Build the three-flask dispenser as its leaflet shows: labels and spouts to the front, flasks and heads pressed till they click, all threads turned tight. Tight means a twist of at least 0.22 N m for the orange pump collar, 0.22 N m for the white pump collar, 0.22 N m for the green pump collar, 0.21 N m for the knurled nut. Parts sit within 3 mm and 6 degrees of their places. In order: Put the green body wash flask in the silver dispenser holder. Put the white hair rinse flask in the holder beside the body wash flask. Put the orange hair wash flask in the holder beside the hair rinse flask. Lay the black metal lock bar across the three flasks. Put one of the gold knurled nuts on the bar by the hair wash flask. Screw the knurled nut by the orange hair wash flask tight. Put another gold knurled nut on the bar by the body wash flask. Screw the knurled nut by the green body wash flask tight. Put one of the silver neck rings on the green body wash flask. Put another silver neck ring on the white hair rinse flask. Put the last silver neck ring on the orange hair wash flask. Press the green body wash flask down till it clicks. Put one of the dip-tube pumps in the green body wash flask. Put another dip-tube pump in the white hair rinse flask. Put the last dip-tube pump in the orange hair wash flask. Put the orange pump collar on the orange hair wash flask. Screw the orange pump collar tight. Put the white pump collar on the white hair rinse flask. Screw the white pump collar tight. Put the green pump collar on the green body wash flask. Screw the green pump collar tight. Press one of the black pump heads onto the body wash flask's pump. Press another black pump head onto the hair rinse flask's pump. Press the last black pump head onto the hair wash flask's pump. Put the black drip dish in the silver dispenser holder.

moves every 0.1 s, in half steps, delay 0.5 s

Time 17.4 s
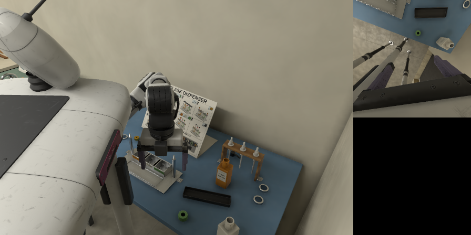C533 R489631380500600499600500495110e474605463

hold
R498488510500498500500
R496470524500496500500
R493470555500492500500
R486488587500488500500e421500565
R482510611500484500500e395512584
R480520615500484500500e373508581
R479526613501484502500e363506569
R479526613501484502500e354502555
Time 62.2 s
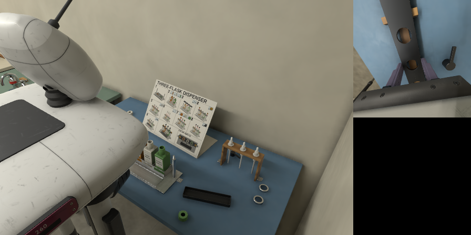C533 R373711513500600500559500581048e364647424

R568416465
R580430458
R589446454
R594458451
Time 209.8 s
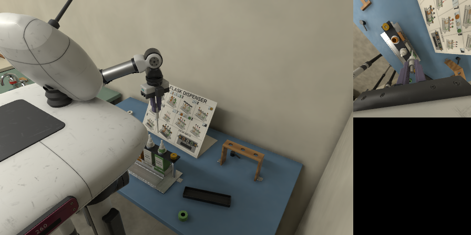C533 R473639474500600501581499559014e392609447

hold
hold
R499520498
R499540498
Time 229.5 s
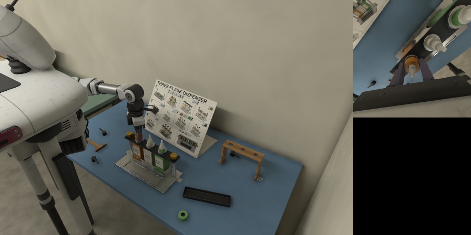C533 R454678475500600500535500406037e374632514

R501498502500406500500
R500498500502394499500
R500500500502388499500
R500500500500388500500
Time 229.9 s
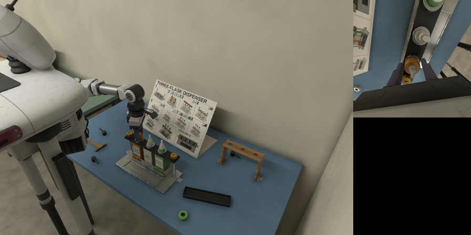C533 R454678475499600500490500401046e375634515

R500500500500388500500
R500498500500386500500
R500498500500386500500
R498498501500388500500e492470488
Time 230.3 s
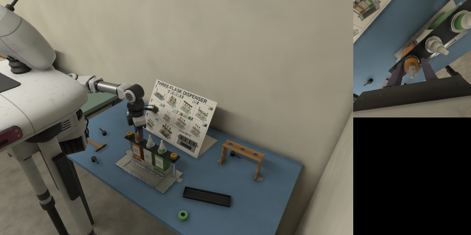C533 R454678475500600500550500414046e373627513

R498500501502388499500e495486494
R500500500502388499500e498502501
R500500500502386499500e500500500
R502500499500386500500e498490496
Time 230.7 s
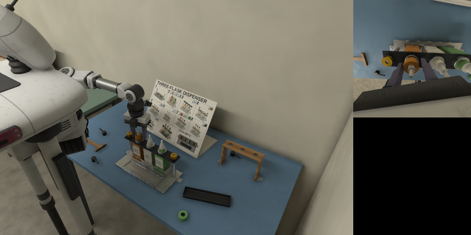C533 R454678475500600500597500475046e372617510

R500500500500388500500e499496498
R500498500502388499500e497498499
R500498500502388499500e499506503
R500500500502386499500e499498498
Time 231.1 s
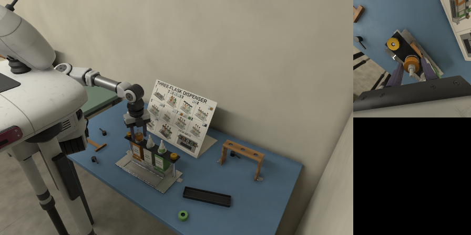C533 R454678475500600500586500552046e371613509

R500500500500386500500e498502501
R500500500500386500500e499496498
R500498500500388500500e501504502
R500500500502388499500e500500500
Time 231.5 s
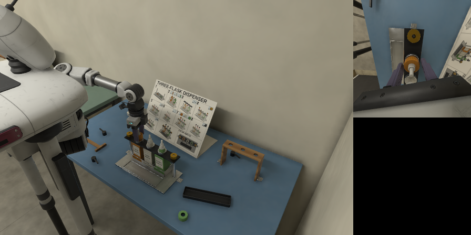C533 R454677475500600500523500597046e371612509

R500500500502388499500e501504502
R500500500500390500495e501496497
R500498500500400500500e501506502
R500500500501416502500e503504503
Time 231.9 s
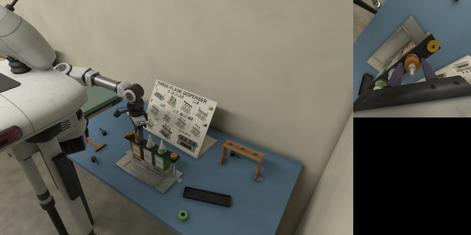C533 R454677475500600500455500589046e370612508

R500500500500450500500
R500500500500480500495
hold
R500500500500500500495
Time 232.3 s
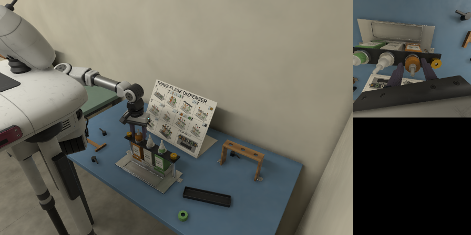C533 R454677475500600500402500522046e370613509

hold
hold
hold
hold
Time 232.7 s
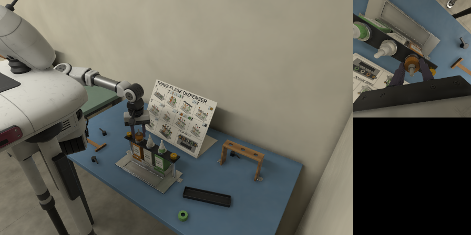C533 R454677475500600500402500482037e370613509

R502502499
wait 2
R502502499500510500500
R502502499500522500500
R502502499500548500500
R502502499500572500500
R502502499500594500500
R502502499500608500500
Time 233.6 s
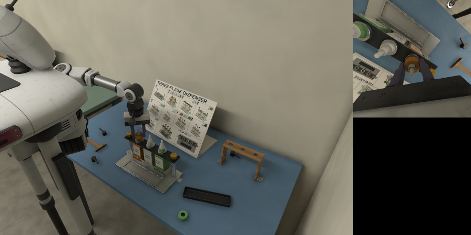C533 R454677475500600500402500482037e370613509

R502502499498614501500e512552517
R504502498498614501500
R504502498500614500500
R504502498500616500500
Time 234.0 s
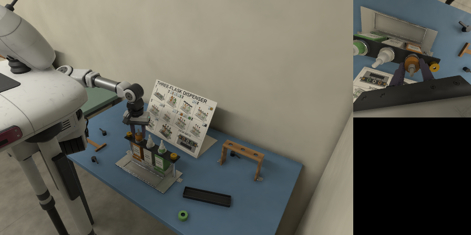C533 R454677475500600500402500520037e371616510

R504502498500616500500e510526507
R504502498500614500500e502508504
R504502498498614501500
R504502498498616501500e501500502
